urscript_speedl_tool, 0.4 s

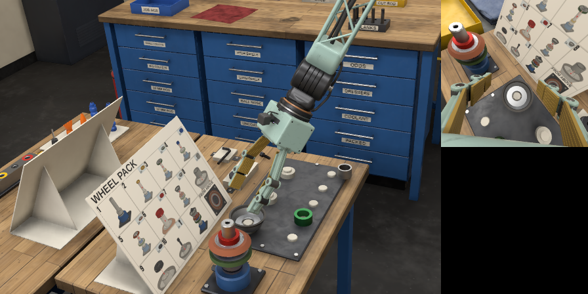R -11 848 1206, -55 81 -21, -35 1 94, 114. Camera 977, -5 50 86, 100 9 0

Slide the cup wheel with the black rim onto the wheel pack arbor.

speedl(in_tool([-0.025, 0.028, 0.019, 0.00, 0.01, 0.02]), a=5)
rq_move(90)
